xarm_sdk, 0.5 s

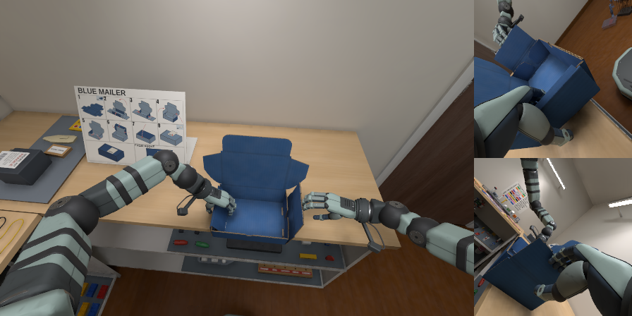R 453 -175 932, 12 66 -74, 14 73 67, 44, tips 13 11 105, 18 67 105, 3 68 105, -10 68 102. L 474 103 836, 0 4 -100, -6 100 4, 53, tips 13 -7 104, 18 -72 105, 3 -72 105, -10 -72 102. Base. Head 6 49. Camera 129 7 1512, 66 7 -75, 11 -99 0
right.set_servo_cartesian([452.6, -174.6, 931.7, 138.0, -0.4, 169.2])
right.set_gripper_position(463)
right.move_thumb(12.8, 10.9, 104.7)
right.move_index(17.8, 67.2, 105.1)
right.move_middle(3.3, 67.6, 105.2)
right.move_ring(-10.3, 67.9, 102.0)
left.set_servo_cartesian([474.4, 102.7, 836.0, 177.8, 0.1, -176.5])
left.set_gripper_position(554)
left.move_thumb(12.5, -7.0, 104.5)
left.move_index(17.6, -72.0, 105.2)
left.move_middle(3.4, -72.2, 105.0)
left.move_ring(-9.8, -72.3, 102.3)
base.move(0.0, 0.0, 0.0)
head.move(6.0, 48.5)

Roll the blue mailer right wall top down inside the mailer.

right.set_servo_cartesian([457.5, -109.8, 912.0, 135.2, -0.3, 175.5])
right.set_gripper_position(465)
right.move_thumb(12.8, 11.0, 104.7)
right.move_index(17.7, 67.4, 104.6)
right.move_middle(3.2, 67.4, 104.8)
right.move_ring(-10.2, 67.8, 101.9)
left.set_servo_cartesian([473.2, 104.6, 827.3, 176.6, -0.4, -176.4])
left.set_gripper_position(610)
left.move_thumb(13.0, -6.7, 104.3)
left.move_index(17.7, -73.3, 105.3)
left.move_middle(2.3, -80.4, 106.9)
left.move_ring(-10.8, -70.3, 102.3)
base.move(0.0, 0.1, 0.0)
